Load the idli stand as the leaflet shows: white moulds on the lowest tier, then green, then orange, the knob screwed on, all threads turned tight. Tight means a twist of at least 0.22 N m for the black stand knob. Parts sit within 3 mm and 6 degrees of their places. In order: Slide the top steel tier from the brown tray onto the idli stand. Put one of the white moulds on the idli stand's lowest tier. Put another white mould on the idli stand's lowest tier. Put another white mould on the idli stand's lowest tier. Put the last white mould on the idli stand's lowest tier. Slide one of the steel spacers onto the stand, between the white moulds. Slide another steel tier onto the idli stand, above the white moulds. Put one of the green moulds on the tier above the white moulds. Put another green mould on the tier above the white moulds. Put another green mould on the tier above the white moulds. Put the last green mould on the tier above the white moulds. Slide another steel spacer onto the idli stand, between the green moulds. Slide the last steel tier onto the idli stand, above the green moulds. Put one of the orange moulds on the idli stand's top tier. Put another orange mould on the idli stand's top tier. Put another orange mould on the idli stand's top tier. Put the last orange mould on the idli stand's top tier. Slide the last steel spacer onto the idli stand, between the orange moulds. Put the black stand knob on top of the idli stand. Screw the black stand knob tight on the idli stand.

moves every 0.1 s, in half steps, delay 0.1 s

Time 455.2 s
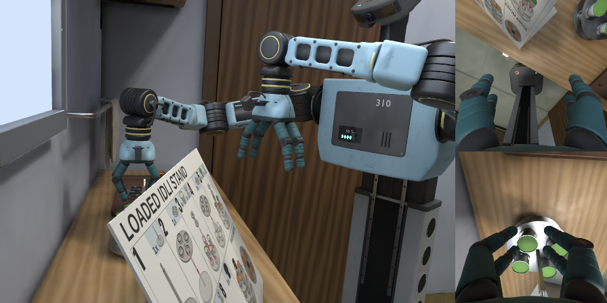C509 R447565479499600500597501526040t519472631i519528631m481528631r481472631e489523542 L522533448500600500433500574112t519566631i519434631m481434631r481566631e585488405

R532508624
R540516620
R545522618501498498500
R550524615
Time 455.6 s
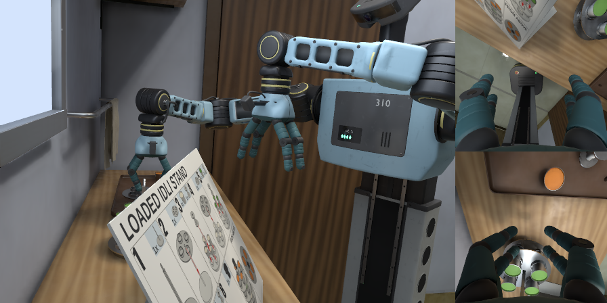C509 R452566502499600499596501527040t519472631i519528631m481528631r481472631e495518569 L522533448500600500433500574112t519566631i519434631m481434631r481566631e585488405

R555526615
R557524614
R560524612
R557518607
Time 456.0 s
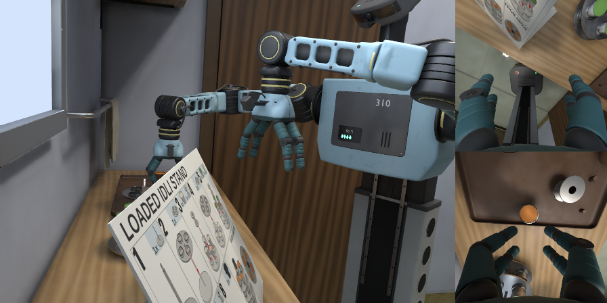C509 R461571522499600500596501528040t519472631i519528631m481528631r481472631e507502586 L522533448500600500433500574112t519566631i519434631m481434631r481566631e585488405

R552514599501498498500
R542510579
R529508555
R516504531
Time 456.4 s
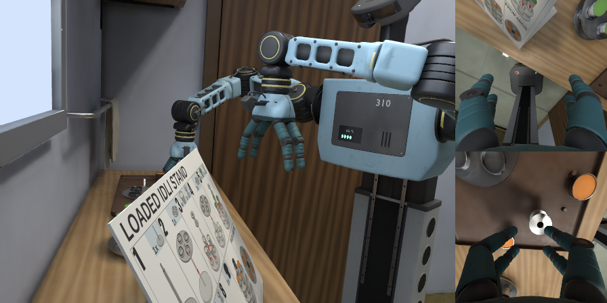C509 R469573537499600500596501529040t519472631i519528631m481528631r481472631e516491592 L522533448500600500433500574112t519566631i519434631m481434631r481566631e585488405

hold
hold
hold
hold
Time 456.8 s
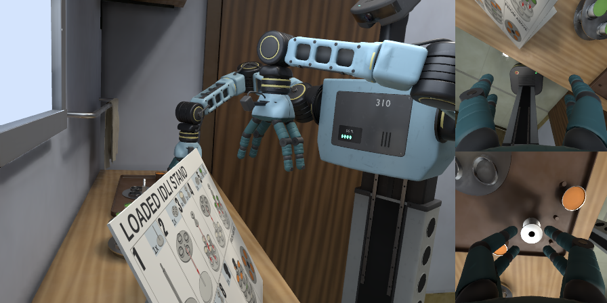C509 R470574541500600500596500529040t519472631i519528631m481528631r481472631e518488593 L522533448500600500433500574112t519566631i519434631m481434631r481566631e585488405

R504514499
R505530498
R505540498
R503536497
R503524499
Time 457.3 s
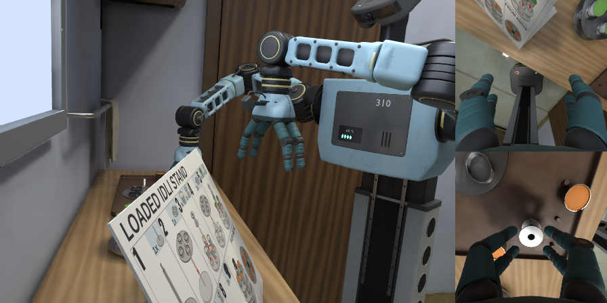C509 R471579541500600500596500529040t519472631i519528631m481528631r481472631e516490592 L522533448500600500433500574112t519566631i519434631m481434631r481566631e585488405

R504510499
hold
Rt500504500i500495500m500495500r500505500
hold
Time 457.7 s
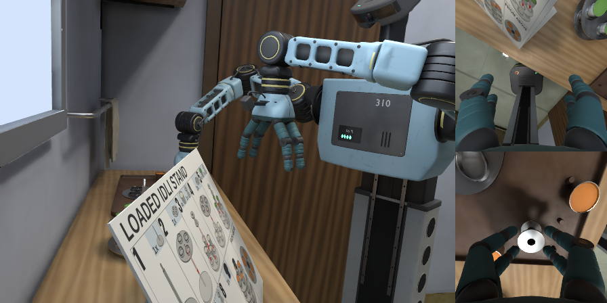C509 R471582541500600500596500529040t519472631i519528631m481528631r481472631e516490592 L522533448500600500433500574112t519566631i519434631m481434631r481566631e585488405

Rt500504500i500495500m500495500r500505500
Rt500504500i500495500m500495500r500505500
Rt500504500i500495500m500495500r500505500
Rt500504500i500499500
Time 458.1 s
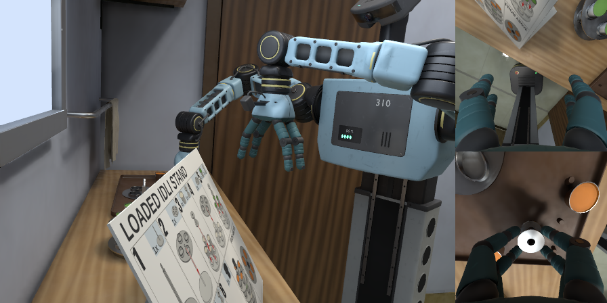C509 R471582541500600500596500529029t519477631i519522631m481522631r481478631e516490592 L522533448500600500433500574112t519566631i519434631m481434631r481566631e585488405

Rt500502499i500495498m500495498r500505498
Rt500502499i500494498m500495498r500506498
hold
hold
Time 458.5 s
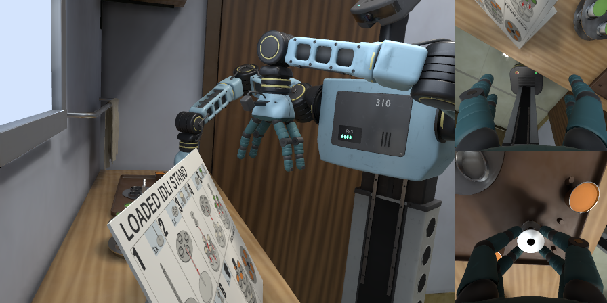C509 R471582541500600500596500529027t519478631i519521631m481520631r481479631e516490592 L522533448500600500433500574112t519566631i519434631m481434631r481566631e585488405

R502476501
R501456498
R495444483500498500500
R488446462500494500500
R475448434500488500500
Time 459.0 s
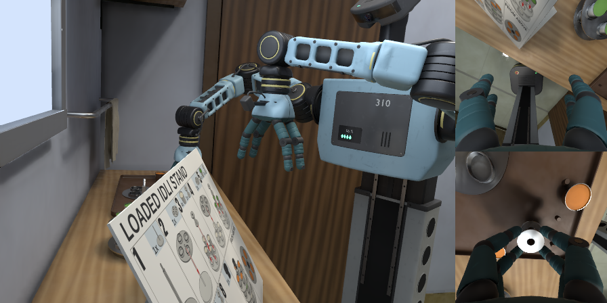C509 R470576540500600500596500529027t519478631i519521631m481520631r481479631e517489592 L522533448500600500433500574112t519566631i519434631m481434631r481566631e585488405

R466446410500484500500
R461440395500484500500
R462436391500482500500
R467432391500482500500e425598418
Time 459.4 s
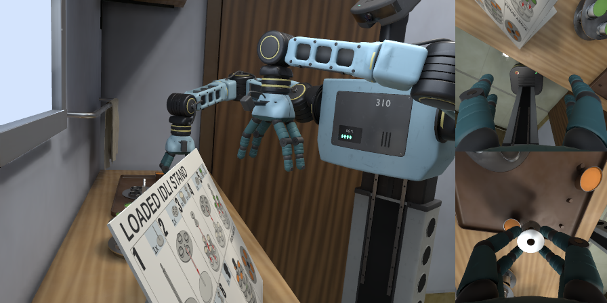C509 R464565524500600500593500538027t519478631i519521631m481520631r481479631e505503585 L522533448500600500433500574112t519566631i519434631m481434631r481566631e585488405

R471430390500482500500e429586401
R474428389499482502500e435570386
R476428388499480502500e441542379
R481432385499480502500e448510378
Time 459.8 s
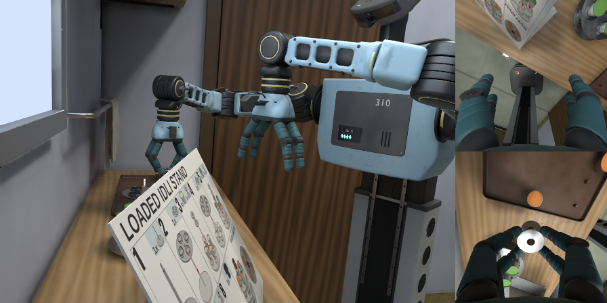C509 R458553505501600500588499548027t519478631i519521631m481520631r481479631e494516567 L522533448500600500433500574112t519566631i519434631m481434631r481566631e585488405

R486434385501480503500e455478380
R490438380501478503500e466460382
R494446379499478502500e474442387
R496460380499480502500e485438393
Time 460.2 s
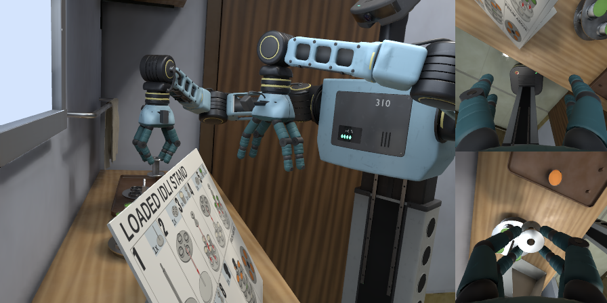C509 R455544487501600500582499557027t519478631i519521631m481520631r481479631e488514551 L522533448500600500433500574112t519566631i519434631m481434631r481566631e585488405

R498472387499482504500e495446401 Le497502503
R500488411499486504500
R501500437499490504500
R503506467499494504500
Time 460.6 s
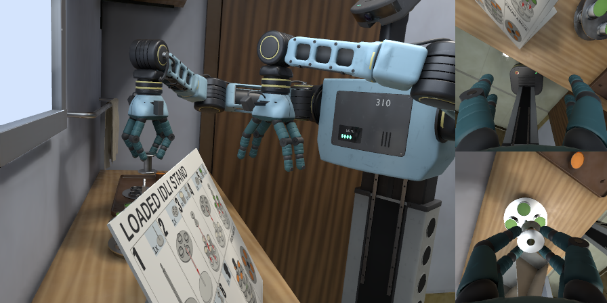C509 R454538467501600501575499566027t519478631i519521631m481520631r481479631e487504533 L522533448500600500433500574112t519566631i519434631m481434631r481566631e585488405

hold
hold
hold
R503498499
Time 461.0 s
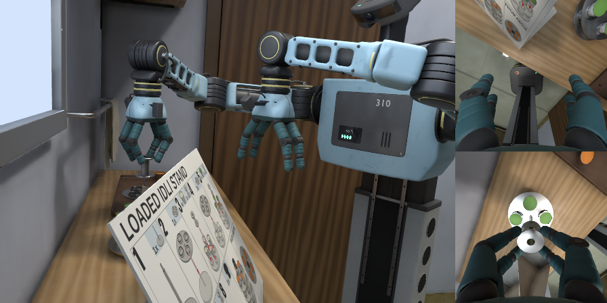C509 R454539463500600500573500568027t519478631i519521631m481520631r481479631e487504529 L522533448500600500433500574112t519566631i519434631m481434631r481566631e585488405

hold
hold
hold
R503498503498500499500
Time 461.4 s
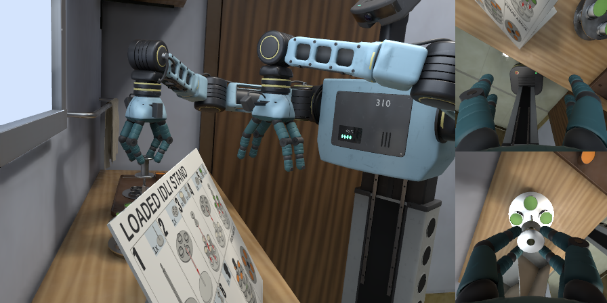C509 R454539463500600500573500568027t519478631i519521631m481520631r481479631e487504529 L522533448500600500433500574112t519566631i519434631m481434631r481566631e585488405

R503500503
R503510503
R504518501
R502524501
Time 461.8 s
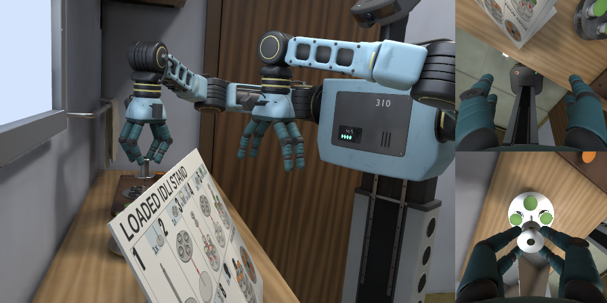C509 R454540463500600499573500568027t519478631i519521631m481520631r481479631e487504530 L522533448500600500433500574112t519566631i519434631m481434631r481566631e585488405

R502528501
R502536501
R504546501499500502500
R504564499
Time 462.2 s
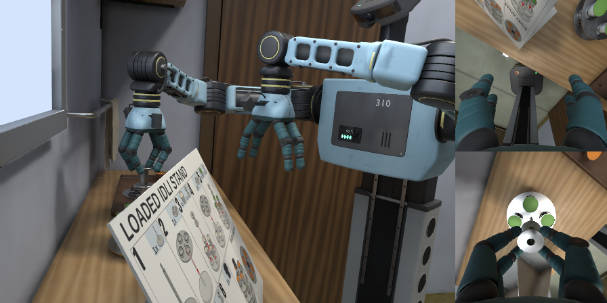C509 R454546463500600500573500568027t519478631i519521631m481520631r481479631e487507531 L522533448500600500433500574112t519566631i519434631m481434631r481566631e585488405

R504578499
R504586499
R502582501
R502562501
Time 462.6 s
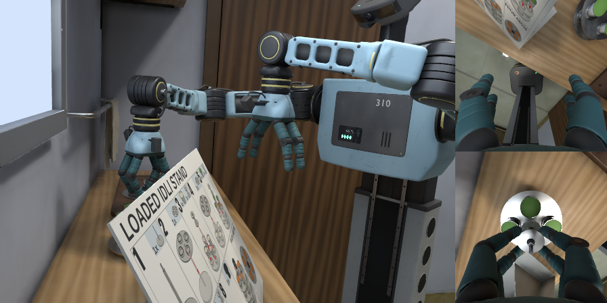C509 R454560463500600499573501568027t519478631i519521631m481520631r481479631e487512532 L522533448500600500433500574112t519566631i519434631m481434631r481566631e585488405

R502540501
R504518501
R504506501
hold
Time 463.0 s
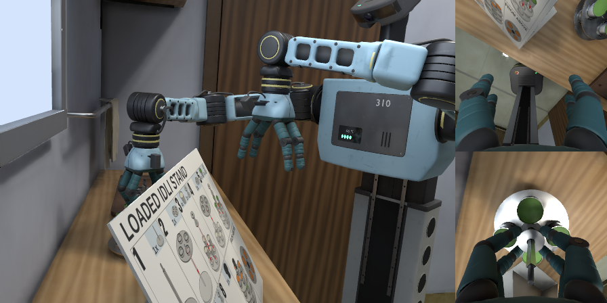C509 R454567463499600499573501568027t519478630i519521631m481520631r481479631e487515533 L522533448500600500433500574112t519566631i519434631m481434631r481566631e585488405

hold
Ri500496499m500497499r500504498
Rt500501500i500499500m500499500r500501500
Rt500499500i500501500m500501500r500499500
Rt500497500i500503500m500503500r500497500
Rt500495500i500505500m500505500r500495500
hold
Ri500504500m500504500r500496500
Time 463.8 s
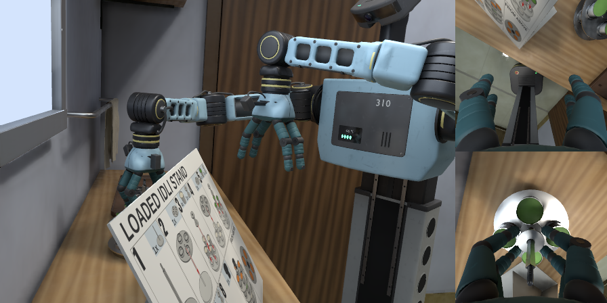C509 R454567463499600499573501568034t519474631i519525631m481524631r481475631e487515533 L522533448500600500433500574112t519566631i519434631m481434631r481566631e585488405

Rm500503500
Rt500499500
hold
Rm500501500
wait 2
R502486501
R498472506i500498500m500499500r500502500
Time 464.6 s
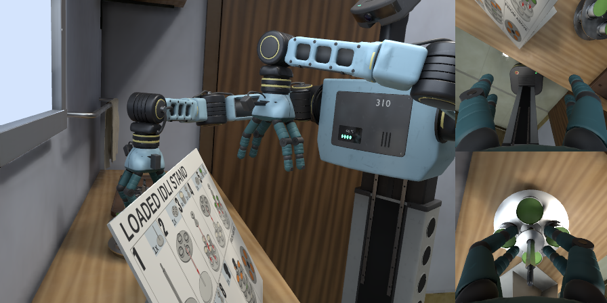C509 R454567463499600499573501568039t519472631i519528631m481528631r481472631e487515533 L522533448500600500433500574112t519566631i519434631m481434631r481566631e585488405

R479466529500498500500t500503500i500494499m500494499r500506499
R458470559500496500500t500500501i500499500m500499500r500501500
R441478589500494500500i500501500
R435486606500494500500t500499500
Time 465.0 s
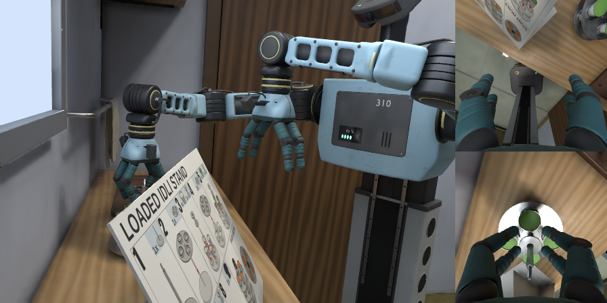C509 R449562469500600499572501569036t519473631i519525631m481525631r481475631e487513536 L522533448500600500433500574112t519566631i519434631m481434631r481566631e585488405

R440494616502494501500
R446500621502494501500
R453506626502494501500
R459510628500494500500
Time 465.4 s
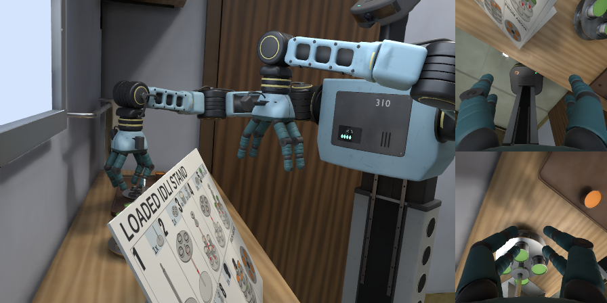C509 R437562493500600499569501572038t519473631i519527631m481526631r481473631e488512551 L522533448500600500433500574112t519566631i519434631m481434631r481566631e585488405

R467516630500494500500
R473520630502494501500
R479522631502494501500
R481522631502494501500
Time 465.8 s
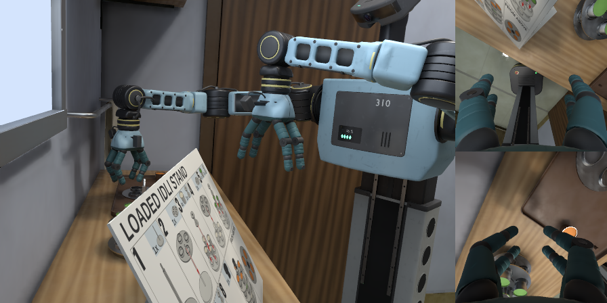C509 R432565513500600499567501575038t519473631i519527631m481526631r481473631e491512561 L522533448500600500433500574112t519566631i519434631m481434631r481566631e585488405

R485524633
R487526631500496500500
R489528632502494501500
R490528630
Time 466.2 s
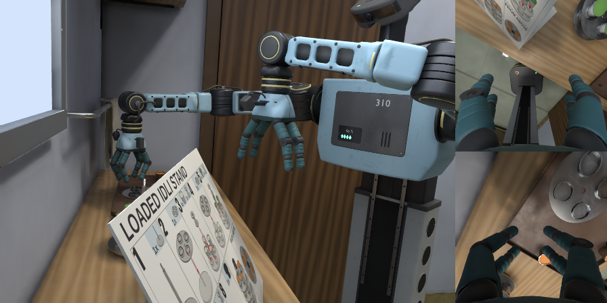C509 R428570536500600499564500577038t519473631i519527631m481526631r481473631e496511572 L522533448500600500433500574112t519566631i519434631m481434631r481566631e585488405

R490528630502494501500
R490530630
R491532626500494500500
R491530616
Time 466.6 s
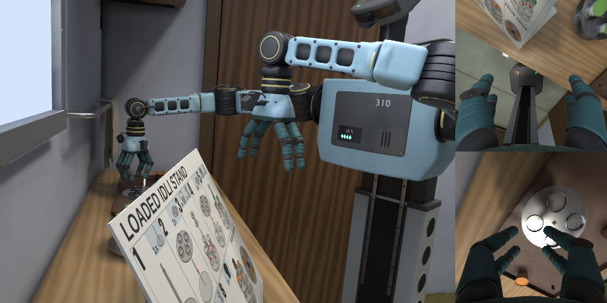C509 R426575559500600500562500579038t519473631i519527631m481526631r481473631e500510578 L522533448500600500433500574112t519566631i519434631m481434631r481566631e585488405

R494526589501496503500
R496522560
R499512532501498503500
hold
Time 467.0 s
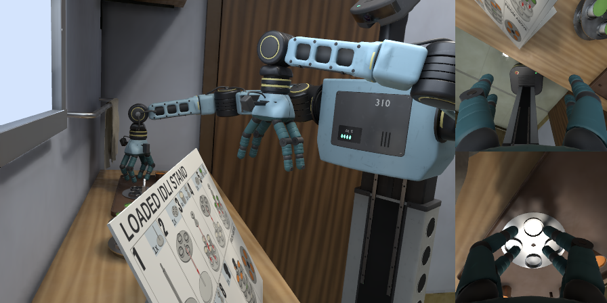C509 R424580574500600500560500580038t519473631i519527631m481526631r481473631e500510578 L522533448500600500433500574112t519566631i519434631m481434631r481566631e585488405

hold
R502498501
hold
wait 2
R503514499
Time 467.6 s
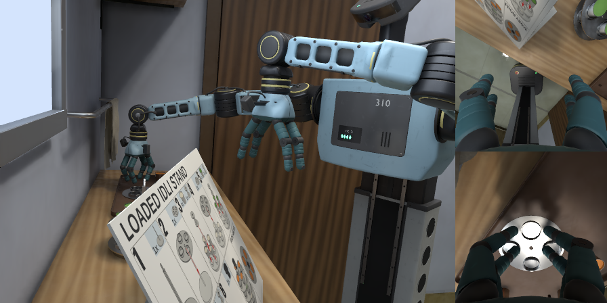C509 R424581575500600500560500580038t519473631i519527631m481526631r481473631e500511578 L522533448500600500433500574112t519566631i519434631m481434631r481566631e585488405

R503530499
R503540499
R503536499
R503522499
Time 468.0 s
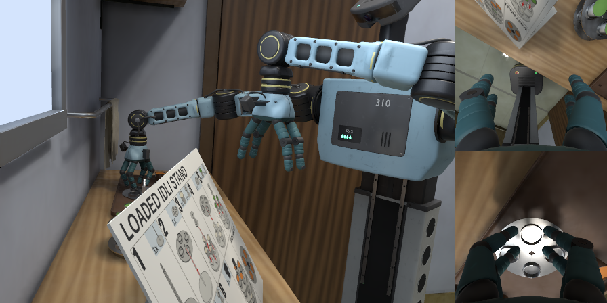C509 R424586575500600500559500580038t519473631i519527631m481526631r481473631e499512577 L522533448500600500433500574112t519566631i519434631m481434631r481566631e585488405

hold
hold
Rt500506500i500494500m500495500r500506500
Rt500512500i500488500m500488500r500512500
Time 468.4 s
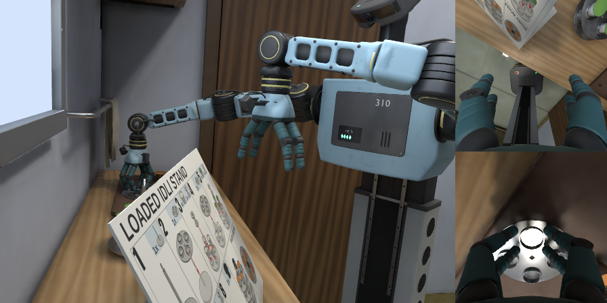C509 R424588575500600500560500580037t519473631i519527631m481526631r481473631e499514576 L522533448500600500433500574112t519566631i519434631m481434631r481566631e585488405

Rt500512500i500488500r500512500
Rt500502499i500496499m500496499r500504499
Rt500508495i500484493m500485493r500515493
Rt500517492i500472486m500473486r500527486
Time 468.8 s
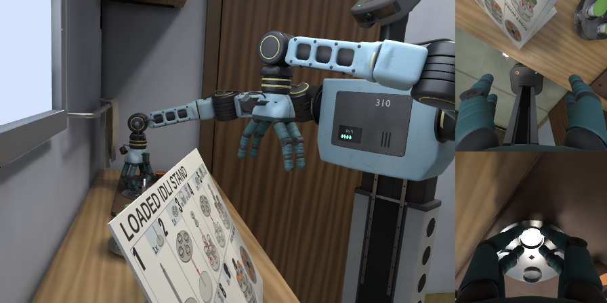C509 R424588575500600500560500580023t519481630i519520631m481519631r481481631e499513576 L522533448500600500433500574112t519566631i519434631m481434631r481566631e585488405

Rt500514494i500476489m500478490r500522489
Rt499507497i500485493m500486494r500515493
Rt499508497i500484493m500485494r500516493
Rt499509497i500483492m500484493r500518492
Rt499510496i500482491m500483492r500519491
Rt499511496i500481491m500482491r500520490
R503498499i500479490m500481491r500521490
R503482497t499512495i500478489m500479490r500522489
R503464491500502500500t499513494i500477488m500478489r500523488
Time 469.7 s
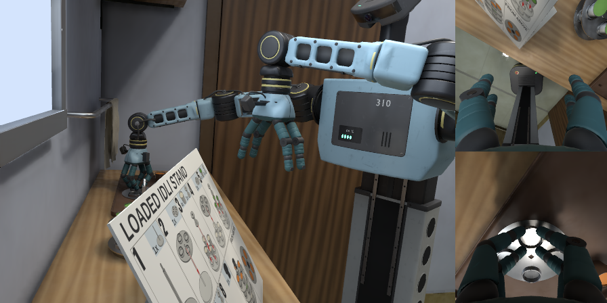C509 R424588575500600500560500580015t519484629i519515629m481514629r481485629e499513576 L522533448500600500433500574112t519566631i519434631m481434631r481566631e585488405

R506446466500506500500t499512495i500478489m500479490r500522489
R508436435500510500500t499509497i500483493m500484493r500518492
R510436406500510500500t499511496i500480491m500481491r500521490
R512440390500510500500t499513494i500477488m500478488r500524487
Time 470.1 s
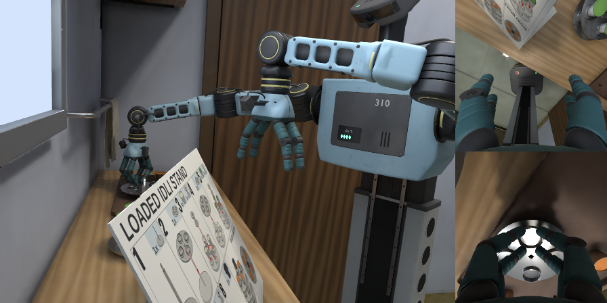C509 R424579568499600500563500578015t519484629i519515629m481514629r481485629e500510578 L522533448500600500433500574112t519566631i519434631m481434631r481566631e585488405

R516444383498508499500t499516493i500474486m500475486r500527485
R521444382499506497500
R524440383499504497500e482494474
R528438385498504499500
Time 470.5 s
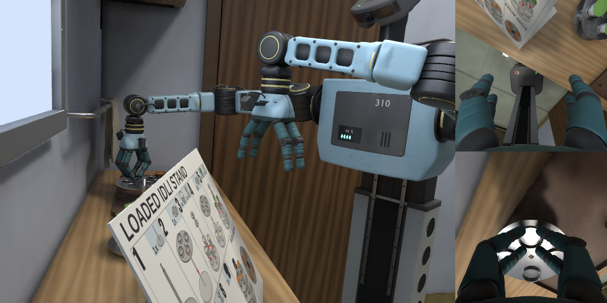C509 R426571550499600500566500575015t519484629i519515629m481514629r481485629e499510577 L522533448500600500433500574112t519566631i519434631m481434631r481566631e585488405

R532436386500504500500
R534436387
R536436387498502499500
R537436390498502499500
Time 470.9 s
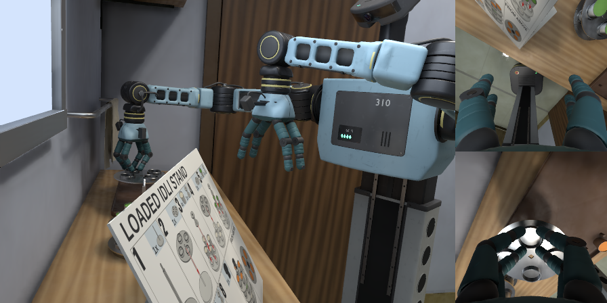C509 R431560530499600501568500574015t519484629i519515629m481514629r481485629e496509572 L522533448500600500433500574112t519566631i519434631m481434631r481566631e585488405

R539438389499502497500
R540440387499502497500
R539448384501502498500
R540454382500502500500
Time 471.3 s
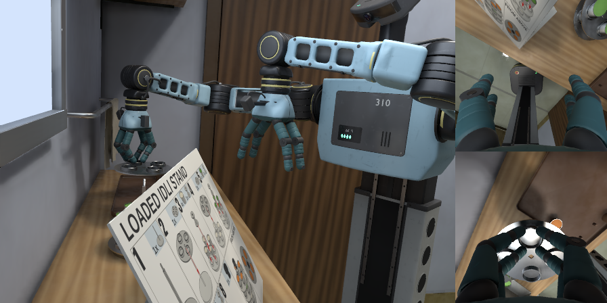C509 R437550510500600500569500573015t519484629i519515629m481514629r481485629e491508563 L522533448500600500433500574112t519566631i519434631m481434631r481566631e585488405

R536462379
R535472379498502499500e481488410
R528486380498502499500
R522498389
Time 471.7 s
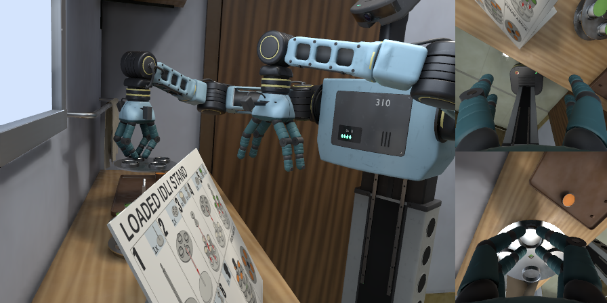C509 R444543486500600500570500572015t519484629i519515629m481514629r481485629e487506545 L522533448500600500433500574112t519566631i519434631m481434631r481566631e585488405

R516508412500502500500
R513512441499502502500
R506510470
R504504489
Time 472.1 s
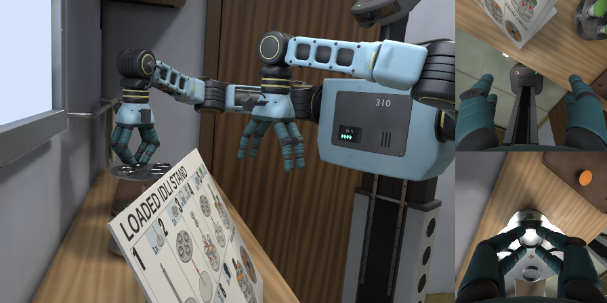C509 R446544472500600501571499571015t519484629i519515629m481514629r481485629e486506535 L522533448500600500433500574112t519566631i519434631m481434631r481566631e585488405

R503500497498500499500
R504498499
hold
hold
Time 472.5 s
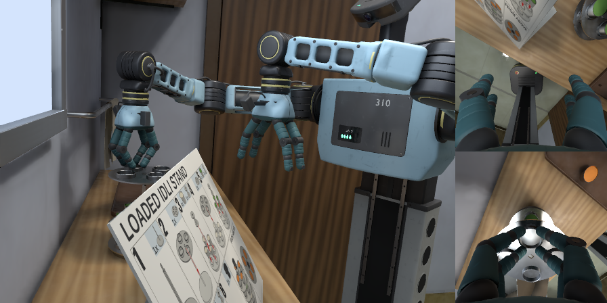C509 R446545471500600500571500571015t519484629i519515629m481514629r481485629e486506534 L522533448500600500433500574112t519566631i519434631m481434631r481566631e585488405

hold
hold
R503502503
R502508505500502500500
R503514503
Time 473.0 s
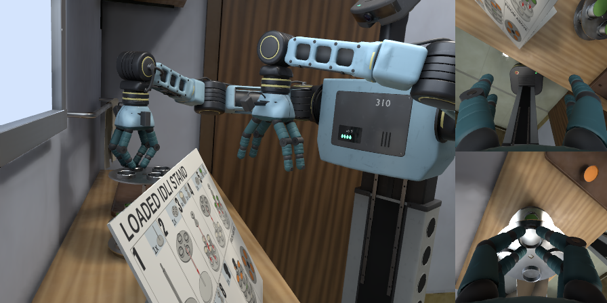C509 R446545471500600500571500571015t519484629i519515629m481514629r481485629e486507534 L522533448500600500433500574112t519566631i519434631m481434631r481566631e585488405

R504514501
R504510501
hold
hold
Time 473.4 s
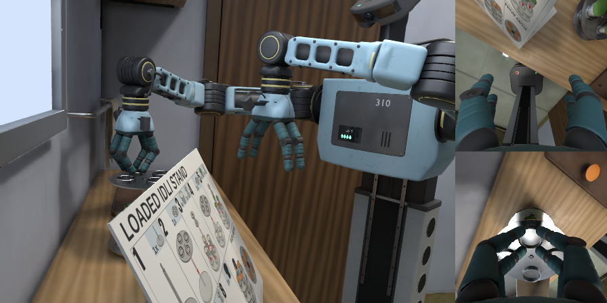C509 R446548471500600500571500570015t519484629i519515629m481514629r481485629e486508535 L522533448500600500433500574112t519566631i519434631m481434631r481566631e585488405

hold
R504498499
R504500499
R504508499
R504516501
R504526501
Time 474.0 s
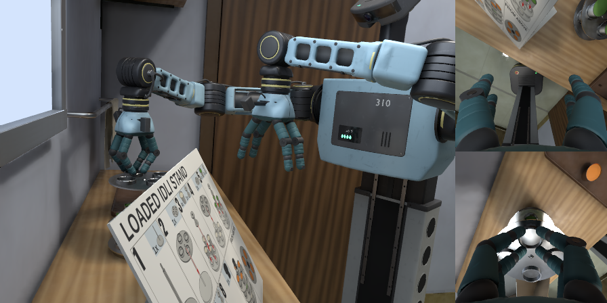C509 R446549471500600500571500570015t519484629i519515629m481514629r481485629e486508535 L522533448500600500433500574112t519566631i519434631m481434631r481566631e585488405

R502536501
R503548499
R504556501
R504546501
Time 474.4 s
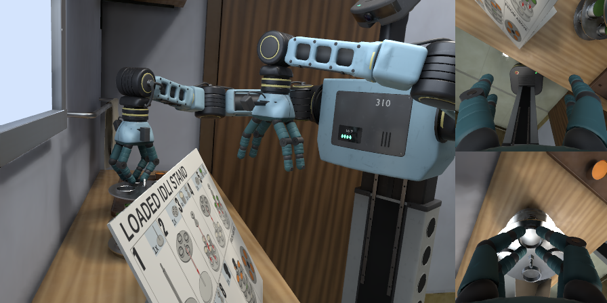C509 R446555471500600500571500570015t519484629i519515629m481514629r481485629e487511536 L522533448500600500433500574112t519566631i519434631m481434631r481566631e585488405

R504532501
hold
hold
hold
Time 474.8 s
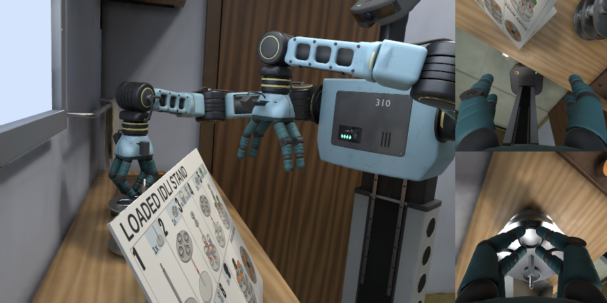C509 R446562471500600500571500570015t519484629i519515629m481514629r481485629e487513536 L522533448500600500433500574112t519566631i519434631m481434631r481566631e585488405

R502500501t499515493
Rt499510496i500481491m500482491r500519491
Rt499500500i500496498m500497498r500504498
R504498499t499493503i500508502m500508502r500493502
Rt499491503i500510502m500510502r500491502
Rt500491502i500510502m500511502r500489502
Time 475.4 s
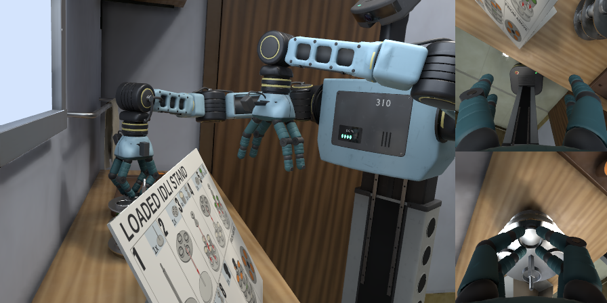C509 R446562472500600500571500570017t519483629i519516629m481515629r481484629e487513536 L522533448500600500433500574112t519566631i519434631m481434631r481566631e585488405

Rt500494501i500505501m500506501r500494501
Rt500499500i500501500m500502500r500498500
Rt500501500
hold
R502498501
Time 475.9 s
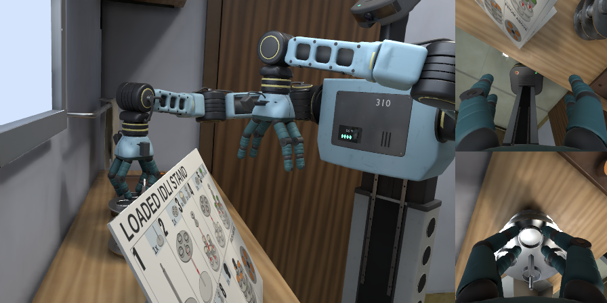C509 R446562471500600500571500570033t518475632i519524631m481524631r481476631e487513536 L522533448500600500433500574112t519566631i519434631m481434631r481566631e585488405

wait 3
R504488506i500501500m500501500r500499500
R505478517
R504470548
R505472582
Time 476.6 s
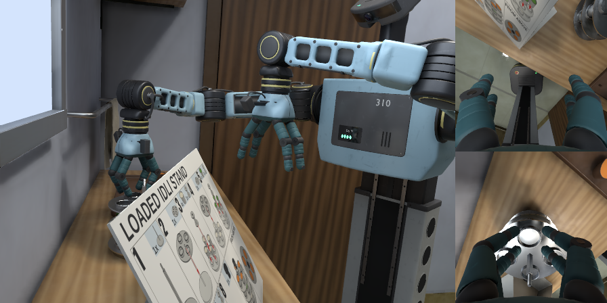C509 R446560473500600500571500570033t518475632i519525631m481525631r481475631e487513537 L522533448500600500433500574112t519566631i519434631m481434631r481566631e585488405

R507488611
R512510621
R517534621
R522552616
